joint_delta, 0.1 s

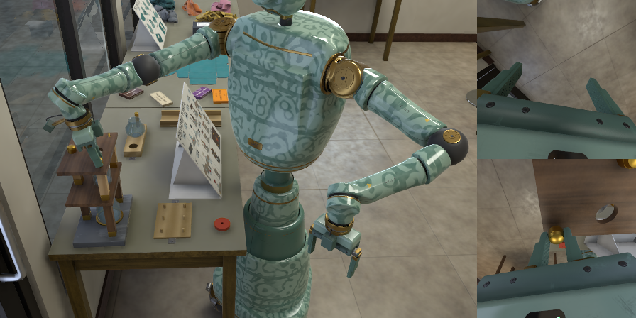R joints 82 12 -51 34 115 -138 -77, 593 -207 318, -17 12 -98, -55 -84 0, 25. L joints 26 80 -46 115 97 -87 58, 330 421 170, 0 0 -100, 0 100 0, 110. Torso joints 448. Base. Camera 1099 753 1051, -62 -53 -58, -67 74 3

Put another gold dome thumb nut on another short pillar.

R498516496549546463558475 B500500500
